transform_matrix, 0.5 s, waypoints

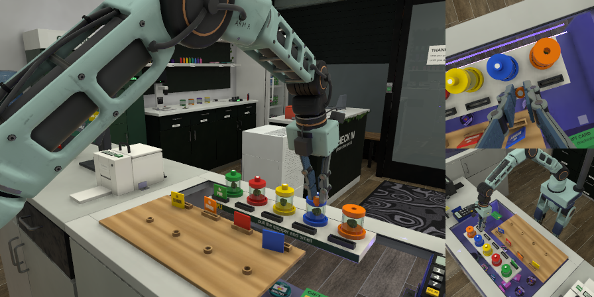R 708 -63 133, 28 -2 -96, -4 -100 0, 16. Base. Camera 53 -353 420, 72 65 -25, 67 -74 -1
matrix: 0.958 -0.042 0.283 0.708 -0.039 -0.999 -0.015 -0.063 0.283 0.003 -0.959 0.133; gripper: 0.016
base: 0.000 0.000 0.000

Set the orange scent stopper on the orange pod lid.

matrix: 0.945 -0.166 0.283 0.766 -0.157 -0.986 -0.053 -0.129 0.287 0.006 -0.958 0.142; gripper: 0.008
